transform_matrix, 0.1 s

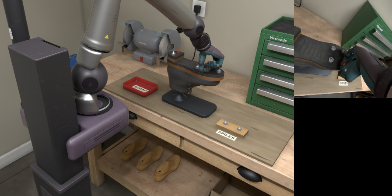R 519 -173 214, -1 0 -100, 96 -29 -1, 4, tips 17 33 106, 18 60 108, 7 43 74, -10 40 66, -22 39 59. Base. Camera -453 -669 727, 66 55 -51, 65 -76 1
matrix: 0.291 0.957 -0.011 0.519 0.957 -0.291 0.000 -0.173 -0.003 -0.011 -1.000 0.214; gripper: 0.004; thumb: 0.017 0.033 0.106; index: 0.018 0.060 0.108; middle: 0.007 0.043 0.074; ring: -0.010 0.040 0.066; little: -0.022 0.039 0.059
base: 0.000 0.000 0.000

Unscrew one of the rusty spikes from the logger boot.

matrix: 0.003 1.000 -0.008 0.521 1.000 -0.003 0.004 -0.173 0.004 -0.008 -1.000 0.213; gripper: 0.000; thumb: 0.018 0.039 0.103; index: 0.020 0.052 0.104; middle: 0.007 0.043 0.071; ring: -0.010 0.040 0.063; little: -0.021 0.039 0.056
